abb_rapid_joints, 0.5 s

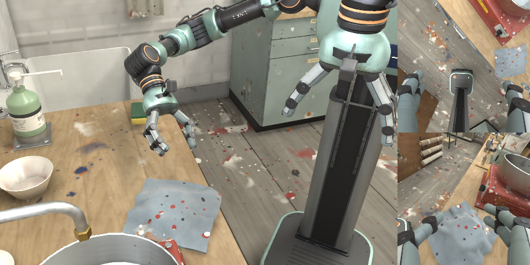R joints 4 62 98 108 -61 15, 542 -350 178, 48 69 -55, 88 -41 26, 67, tips 0 -43 145, 12 41 147, -12 42 147. L joints 103 -23 13 6 -115 115, 624 -14 395, -1 0 -100, 0 -100 0, 126, tips 0 75 145, 12 -74 147, -12 -74 147. Torso joints 777. Camera 1158 24 716, -73 -37 -57, -46 89 0
T_ROB_R: MoveAbsJ [4.4,61.9,98.0,107.6,-61.4,15.1], vmax, fine, tool0;
T_ROB_R: g_MoveTo 67.3;
T_ROB_R: Set_thumb [0.0,-42.9,145.3];
T_ROB_R: Set_index [11.5,41.4,146.5];
T_ROB_R: Set_middle [-11.5,41.6,146.8];
T_ROB_L: MoveAbsJ [103.3,-23.2,13.1,5.7,-115.4,115.0], vmax, fine, tool0;
T_ROB_L: g_MoveTo 126.1;
T_ROB_L: Set_thumb [0.0,75.2,145.4];
T_ROB_L: Set_index [11.5,-74.1,146.5];
T_ROB_L: Set_middle [-11.5,-74.1,146.5];
Set_torso [777.0];

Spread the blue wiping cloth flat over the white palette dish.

Stop;
